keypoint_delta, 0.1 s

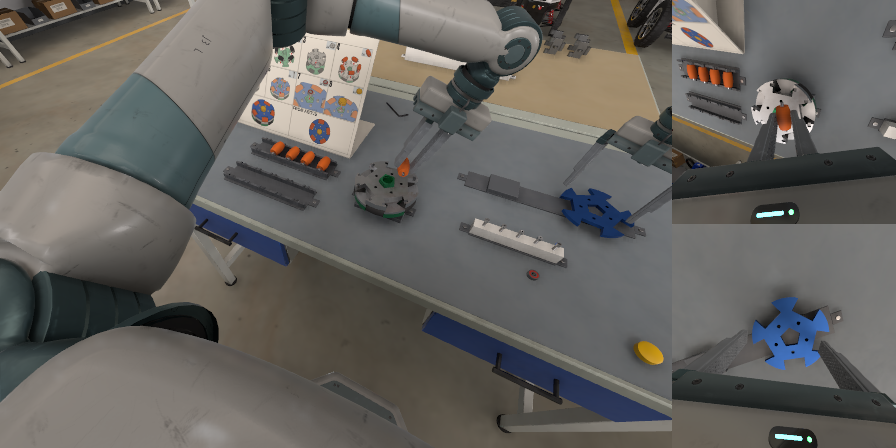R 600 467 427, 0 100 0, 56 0 -83, 128. L 153 402 470, -37 93 6, 91 37 -17, 25. Base. Camera 524, 0 80 60, 100 0 0

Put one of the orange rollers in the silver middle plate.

R500500500 L533518483470488506515506497 B500500500
